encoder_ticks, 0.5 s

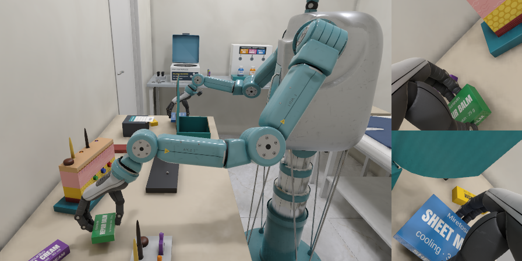R joints 33 20 -10 73 32 -63 -15, 585 -288 851, 0 0 -100, 96 29 0, 80, tips 15 0 124, 21 95 125, 4 95 125. L joints 26 29 10 70 11 -62 8, 524 543 851, -5 11 -99, -90 -44 0, 45, tips 15 -15 125, 21 -75 125, 4 -75 125. Torso joints 369. Base. Camera 204 965 1293, 20 -90 -37, -97 -23 3
2424,2274,1933,2876,2407,1333,1874,80,15,0,124,21,95,125,4,95,125,2345,2381,2158,2844,2175,1348,2138,45,15,-15,125,21,-75,125,4,-75,125,369,0,0,2048

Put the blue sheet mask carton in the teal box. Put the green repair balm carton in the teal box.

2284,2374,2013,3151,2466,1204,1935,65,15,10,125,21,88,126,4,91,125,2351,2391,2162,2886,2181,1297,2139,30,15,-25,123,21,-68,124,4,-70,124,369,0,0,2048
